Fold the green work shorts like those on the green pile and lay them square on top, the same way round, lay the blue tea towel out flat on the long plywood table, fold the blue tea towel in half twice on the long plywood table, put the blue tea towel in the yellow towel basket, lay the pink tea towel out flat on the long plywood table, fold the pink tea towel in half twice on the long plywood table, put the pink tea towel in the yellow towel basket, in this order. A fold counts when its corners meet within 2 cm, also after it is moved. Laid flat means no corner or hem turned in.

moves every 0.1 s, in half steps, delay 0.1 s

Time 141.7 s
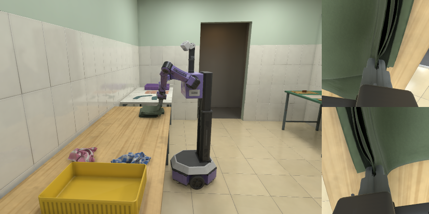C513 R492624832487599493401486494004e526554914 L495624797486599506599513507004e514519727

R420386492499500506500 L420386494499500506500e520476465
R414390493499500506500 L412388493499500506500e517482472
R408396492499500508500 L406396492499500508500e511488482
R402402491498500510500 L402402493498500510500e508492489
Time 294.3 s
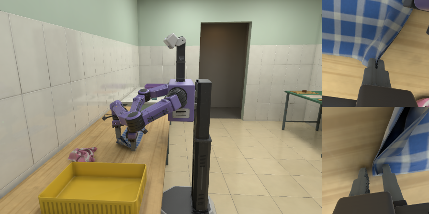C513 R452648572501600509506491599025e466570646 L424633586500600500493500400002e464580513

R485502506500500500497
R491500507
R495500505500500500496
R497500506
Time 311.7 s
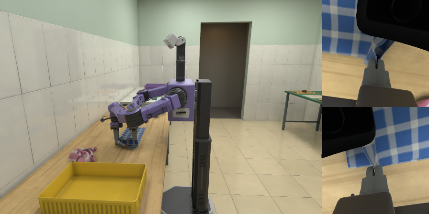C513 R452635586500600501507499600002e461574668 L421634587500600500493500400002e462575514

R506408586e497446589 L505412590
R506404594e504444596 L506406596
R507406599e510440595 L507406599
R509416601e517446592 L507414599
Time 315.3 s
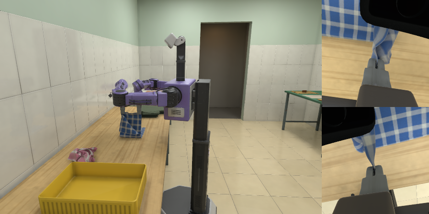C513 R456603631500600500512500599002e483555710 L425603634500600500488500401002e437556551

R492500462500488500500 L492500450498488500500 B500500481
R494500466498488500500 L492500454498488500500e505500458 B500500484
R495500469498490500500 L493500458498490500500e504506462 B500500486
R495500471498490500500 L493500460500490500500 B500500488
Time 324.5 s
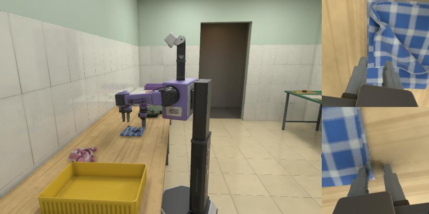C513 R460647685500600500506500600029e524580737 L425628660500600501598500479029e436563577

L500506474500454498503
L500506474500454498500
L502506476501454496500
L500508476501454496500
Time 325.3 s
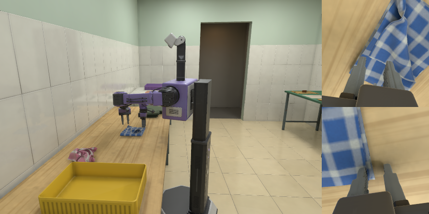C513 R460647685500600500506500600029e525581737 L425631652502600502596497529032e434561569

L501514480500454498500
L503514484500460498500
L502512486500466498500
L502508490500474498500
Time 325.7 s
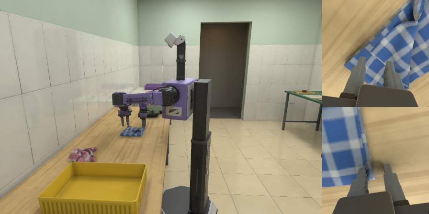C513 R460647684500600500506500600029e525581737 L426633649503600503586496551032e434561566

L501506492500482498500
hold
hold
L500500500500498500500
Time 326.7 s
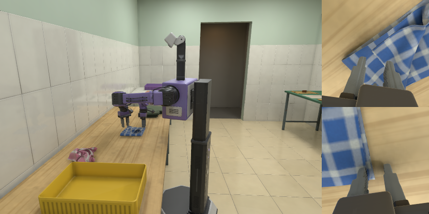C513 R460647685500600500506500600029e525581737 L426635648503600503579495562032e434561565

L501542508498500500500
L499544506
L499544504
L500538500
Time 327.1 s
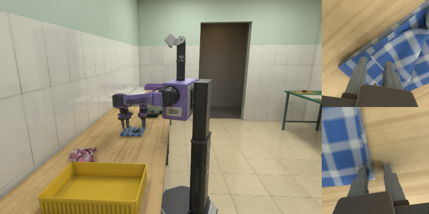C513 R460647685500600500506500600029e525581737 L426640649504600502579496562029e434564567

L502534500
L502524500
L500516500
hold
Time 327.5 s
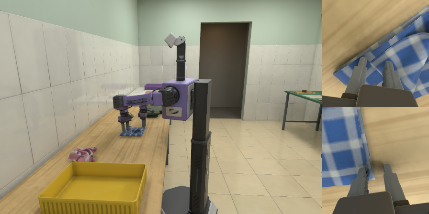C513 R460647685500600500506500600029e524581737 L426645649504600502579496562029e435566568

hold
hold
hold
L500502500
L500504500
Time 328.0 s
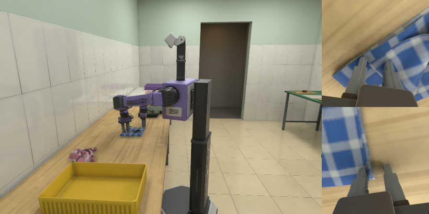C513 R460647685500600500506500600029e524581737 L426646649503600502579496562029e435567568

L500506500
L500508500
L500508500
L500508500
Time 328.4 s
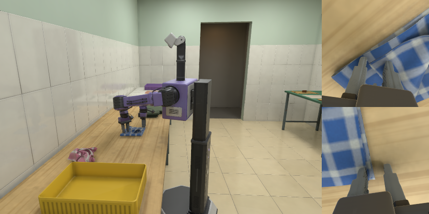C513 R460647685500600500506500600029e524581737 L426647649503600502579496562029e435567569

L502508500
L502508500
L500508500e502514500
L500508500e502514500
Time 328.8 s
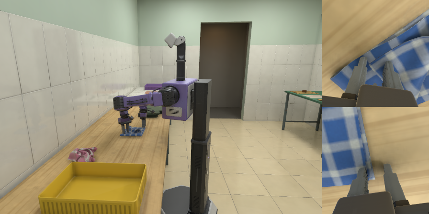C513 R460647685500600500506500600029e524581737 L426648649503600502579496562029e435568569

L500500500e500498500
hold
hold
hold
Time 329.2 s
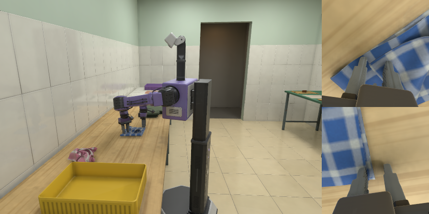C513 R460647685500600500506500600029e524581737 L426648649503600502579496562029e435568569

hold
hold
L500500500502500498497
L498500498503500496490
L496500497503500496495
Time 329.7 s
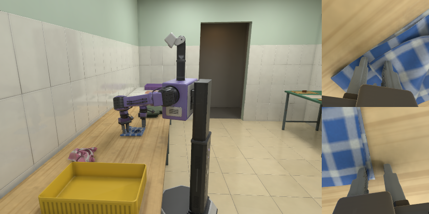C513 R460647685500600500506500600029e525581737 L426648649504600503579495562019e435568569

L495500495503500496497
L495500495503500496500
L495500495503500496497
L494500497503500496500
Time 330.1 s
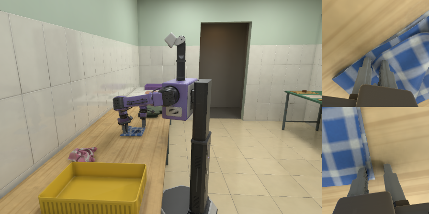C513 R460647685500600500506500600029e525581737 L425648649506600504578493562015e435568568

L496502497503500496500
L496502497
hold
hold
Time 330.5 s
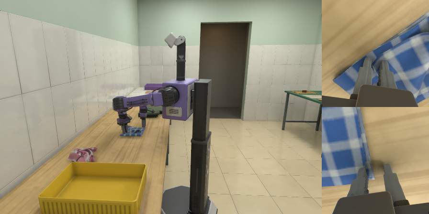C513 R460647685500600500506500600029e525581737 L425648648508600505578491561014e435568567

hold
L498500498502500498496
L496502497503500496494
L496502497
L496502497502500498497
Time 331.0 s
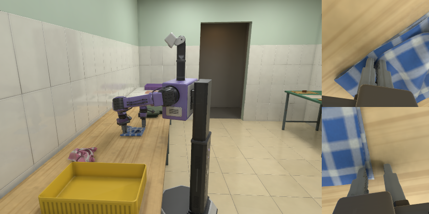C513 R460647685500600500506500600029e525581737 L424648648509599506578489561007e435569566

L496502497
L496502497500500500507
hold
hold
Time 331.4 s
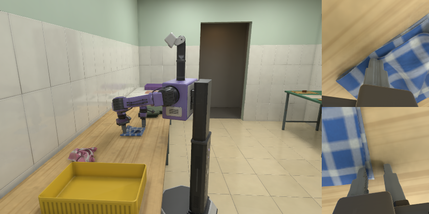C513 R460647685500600500506500600029e525581737 L424648648509599507578489561004e435569565

hold
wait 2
L500496500
L500492500
L500484500
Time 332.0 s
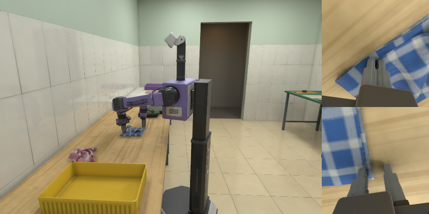C513 R460647685500600500506500600029e525581737 L424648648509599507578489561004e435568565

L500478500500502500505
L500474500500510502500
L500474500500522502505
L502476502499536504500e500498500
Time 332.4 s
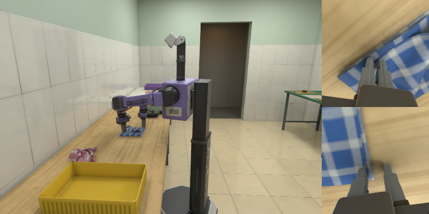C513 R460647685500600500506500600029e524581737 L424645648509599506580489559013e434567565

L504478503499544504505
L505480507499550504500
L505482509499552504505
L506484511499554506500
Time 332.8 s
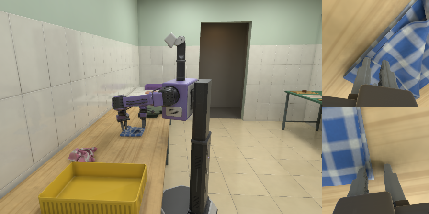C513 R460647685500600500506500600029e524581737 L424642648508600504591491540023e434566565

L506484513499554506505e502498514
L508486514499552506500e503506519
L507488515499550506500
L508492514499542504500
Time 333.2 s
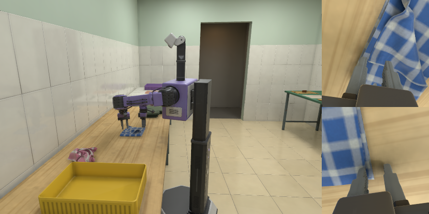C513 R460647685500600500506500600029e524581737 L425639650506600502599494512028e434566568

L506496511499534504500
hold
L503498505500512502503
hold
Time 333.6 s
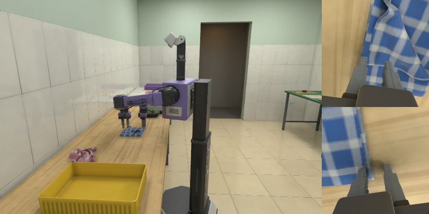C513 R460647685500600500506500600029e525581737 L426639652504600500600496494030e435566570

hold
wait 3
L500502500
L498506498500498498500
L499512496
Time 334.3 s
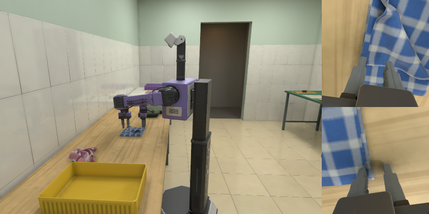C513 R460647685500600500506500600029e525581737 L426639652504600500600496493031e435566570

L497514493498496498500
L497514493498496500497
L497514493
L499516496500496500500
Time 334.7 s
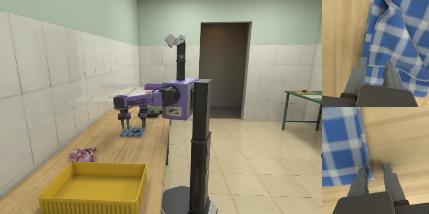C513 R460647685500600500506500600029e525581737 L426640651505600500600495495030e435567570

L499516496
L497516493500496500500
L499514494
L499514496
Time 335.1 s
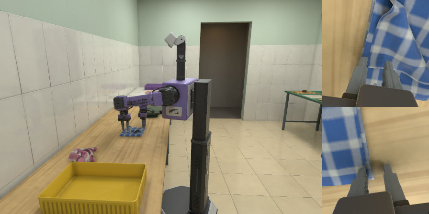C513 R460647685500600500506500600029e525581737 L425643650505600500600495497028e435568570

L500512500
L500512500
L500512500e502514500
L500512500
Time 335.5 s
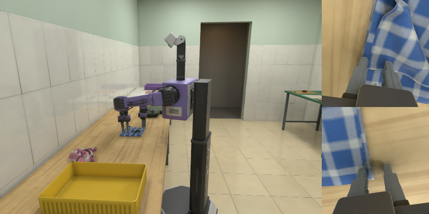C513 R460647685500600500506500600029e525581737 L425645650505600500600495497028e435569570

L500510500
L500510500
L500512500
L500512500
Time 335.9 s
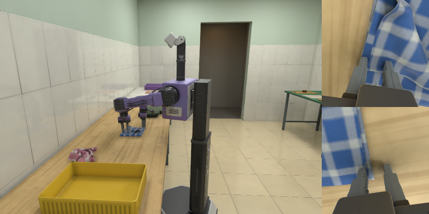C513 R460647685500600500506500600029e525581737 L425647650505600500600495497028e436570570

L500512500
L500512500
L500510500
hold
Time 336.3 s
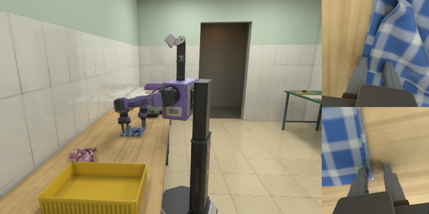C513 R460647685500600500506500600029e525581737 L425649650505600500600495497028e436571570

L500500500
hold
hold
hold
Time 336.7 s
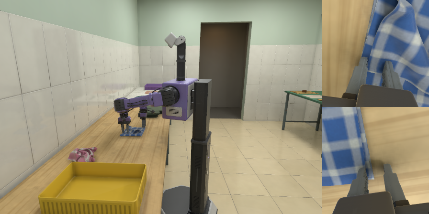C513 R460647685500600500506500600029e525581737 L425649650505600500600495497028e436571571

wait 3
L500502498
L500504498
hold
L500504500
hold
L500506500500500498496
L498506500
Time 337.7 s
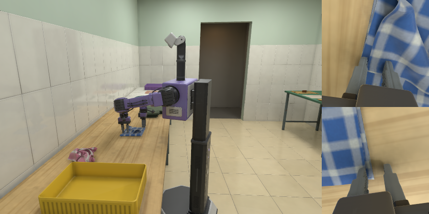C513 R460647685500600500506500600029e525581737 L425649650505600500600495497024e436571570

L496504499500500500496
L496504499
L494506499500500500495
L494506499
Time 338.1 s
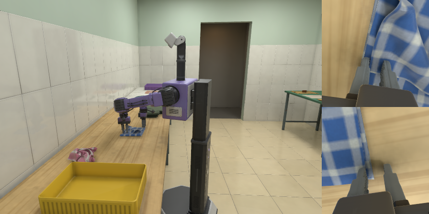C513 R460647685500600500506500600029e525581737 L425649650505600500600495497017e436571570

L494504499500500500495
L492506499
hold
L494506499
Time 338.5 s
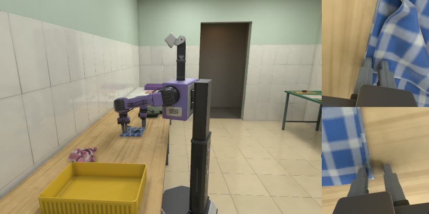C513 R460647685500600500506500600029e525581737 L424649650505600500600495497014e436571571

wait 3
L498500500
L498496500
L498488500
L498480500500498500500
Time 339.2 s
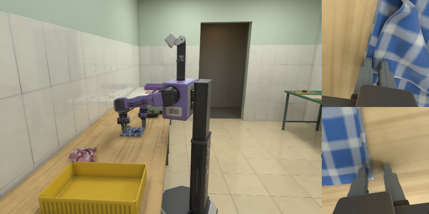C513 R460647685500600500506500600029e525581737 L424648650505600500600495497013e436571571

L498476500500494500500
L500478500500486500503
L500482500500472500500
L502486500498460500500e498490498
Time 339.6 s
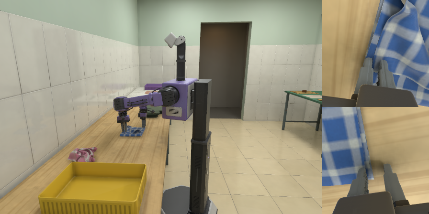C513 R460647685500600500506500600029e524581737 L423645650505600500600495501015e435568570

L502490500498452500500
L502490500500450500504
L502492500500448500500
L502492498500448500500
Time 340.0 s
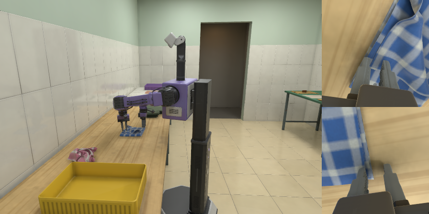C513 R460647685500600500506500600029e525581737 L424643650505600501596495526019e435567570

L504492499500446500500e497486493
L506492499500446502503e498492498
L506494499500446502500e498492498
L507494497500448500500
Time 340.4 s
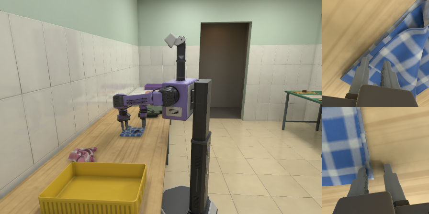C513 R460647685500600500506500600029e525581737 L424642650504600502585495552022e434565569

L507496497500448500500
L507496497500448500503
L507496497500446500500
L509496497498448500500e499486496
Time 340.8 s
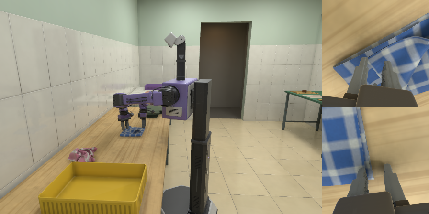C513 R460647685500600500506500600029e525581737 L425642650503600503567496574025e434562568

L511496498500448500500e499490496
L509496497500448500504
L511496498500446500500
L511498496500446500500
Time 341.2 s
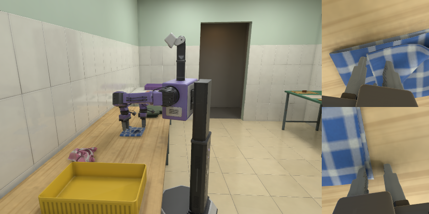C513 R460647685500600500506500600029e525581737 L426641649502600504544496590029e434560568

L511498496498448500500e500484502
L511500496498454500500e500490500
L509500497500462500500
L506500499500472500500
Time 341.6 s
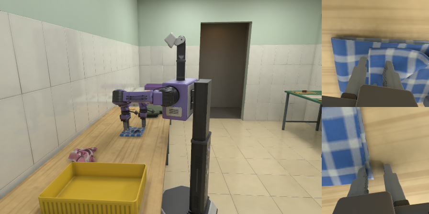C513 R460647685500600500506500600029e525581737 L428641649501600503518496598029e434558568

hold
hold
hold
hold
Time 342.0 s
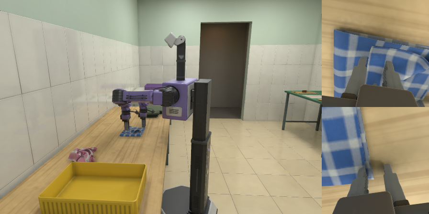C513 R460647685500600500506500600029e525581737 L429641649501600504508496600029e434557568

hold
L500502500
L500506500
L500512500
L498514500
L498516500
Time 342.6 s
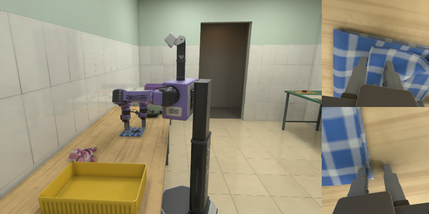C513 R460647685500600500506500600029e525581737 L429642649501600504508496600029e434557568

L498516500502500502500
L498516500
L500514500
L500514498500500500500
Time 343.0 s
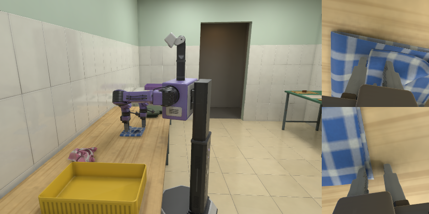C513 R460647685500600500506500600029e525581737 L428644649500600504508496600029e434559569

L500512500
L500512500
L500512500
L500512500
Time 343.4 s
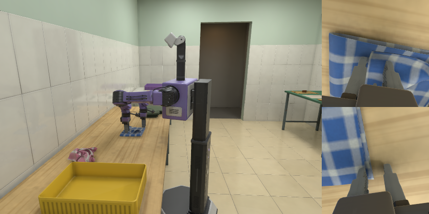C513 R460647685500600500506500600029e525581737 L428646649500600504508496600029e434560569

L500512500e500514498
L500512500
L500512500
L500512500
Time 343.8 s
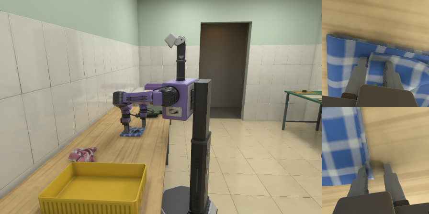C513 R460647685500600500506500600029e524581737 L428648649500600504508496600029e434562569

hold
L500500500
hold
hold
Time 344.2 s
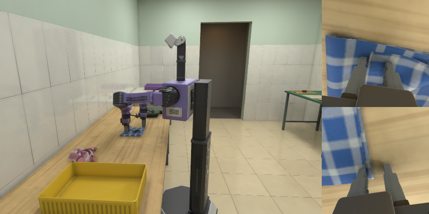C513 R460647684500600500506500600029e524581737 L428648649500600504508496600029e434562569

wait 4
L500502500
L500504500
L500506500
hold
hold
L500506500500500500497
L500506498
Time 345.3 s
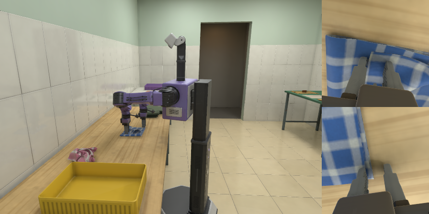C513 R460647685500600500506500600029e524581737 L428649649500600504508496600029e434561569

L501506496
hold
L501504496500500500497
L501506496
